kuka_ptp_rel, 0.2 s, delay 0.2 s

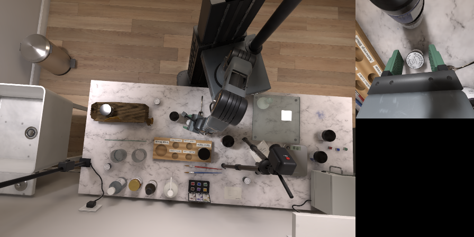R joints 37 45 133 -92 30 -3, 241 -257 36, -28 -42 -87, -83 55 0, 60. Torso joints 537. Base. Camera 312 -336 1175, -10 2 -100, 23 97 0

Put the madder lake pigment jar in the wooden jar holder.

PTP_REL {A1 0.01, A2 -0.01, A3 0.05, A4 -0.09, A5 0.00, A6 0.08}
GRIP(26.7)
